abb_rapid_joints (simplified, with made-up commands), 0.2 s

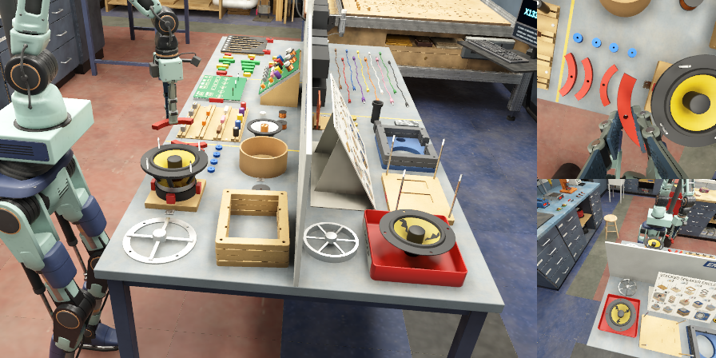R joints -10 9 14 128 -3 43 -4, 356 142 199, 1 0 -100, 52 -86 0, 21. Torso joints 437. Base. Camera 757 -1196 831, -6 85 -53, 99 10 4
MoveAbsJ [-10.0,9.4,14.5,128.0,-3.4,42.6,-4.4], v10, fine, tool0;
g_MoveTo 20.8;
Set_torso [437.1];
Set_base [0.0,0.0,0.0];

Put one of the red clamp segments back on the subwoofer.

MoveAbsJ [-5.4,6.3,13.6,131.7,-2.0,41.8,-17.8], v200, fine, tool0;
g_MoveTo 12.4;
Set_base [0.0,-0.1,0.0];
